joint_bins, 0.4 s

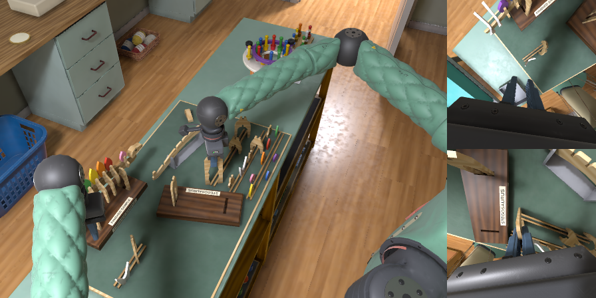R joints 93 17 -95 101 -89 86 26, 701 126 126, 0 0 -100, 84 -54 0, 6. L joints 101 82 -87 111 97 -103 3, 627 565 276, 0 0 -100, -46 -89 0, 20. Torso joints 563. Camera 77 653 1069, 50 -46 -73, -67 -74 0

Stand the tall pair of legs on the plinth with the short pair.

135 128 135 129 137 136 116 0 128 128 128 128 128 128 128 47 128
